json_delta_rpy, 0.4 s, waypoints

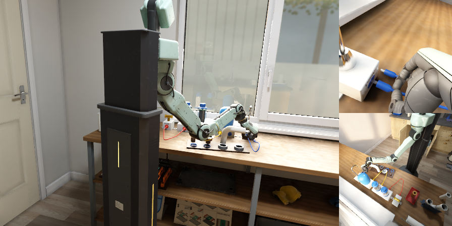R 784 -274 26, 28 19 -94, 29 -95 -11, 0, tips 20 48 129, 25 63 131, 8 54 75, -14 52 68. Base. Camera -767 -609 542, 82 53 -23, 55 -84 4

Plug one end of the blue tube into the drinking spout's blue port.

{"arm": {"position": {"x": 5.8, "y": 1.1, "z": -0.4}, "rotation": {"roll": 0.0, "pitch": -0.4, "yaw": 0.0}, "thumb": {"thumb_x": 5.5, "thumb_y": 20.5, "thumb_z": -12.5}, "index": {"index_x": 4.5, "index_y": -19.0, "index_z": -12.5}, "middle": {"middle_x": 0.0, "middle_y": -0.2, "middle_z": -0.5}, "ring": {"ring_x": 0.0, "ring_y": 1.0, "ring_z": -1.0}}}
